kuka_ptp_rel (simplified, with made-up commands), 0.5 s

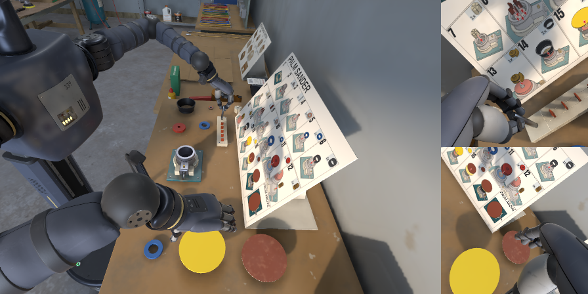R joints 95 59 -87 103 -90 60 -172, 564 -218 196, 0 0 -100, 79 61 0, 96, tips 15 -12 123, 21 106 124, 4 106 125, -13 107 122, -28 104 102. L joints 93 83 -103 117 56 -57 56, 499 398 87, 0 0 -100, -98 -18 0, 1, tips 15 -40 124, 24 -56 125, 6 -55 126, -10 -40 63, -21 -39 57. Torso joints 682. Base. Camera 624 -430 656, -10 70 -70, 98 20 6

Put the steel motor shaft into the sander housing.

R: PTP_REL {A1 0.29, A2 -0.15, A3 0.14, A4 -0.25, A5 0.30, A6 0.37, A7 -0.10}
L: PTP_REL {A1 10.46, A2 -2.01, A3 -1.77, A4 8.29, A5 11.55, A6 -1.35, A7 -13.63}
L: GRIP(0.6)
L: SET_middle({middle_x 0.3, middle_y -1.3, middle_z -0.3})
L: SET_ring({ring_x 0.1, ring_y 0.1, ring_z -3.7})
L: SET_little({little_x -0.5, little_y -0.6, little_z -3.0})
SET_torso({t1 -3.3})
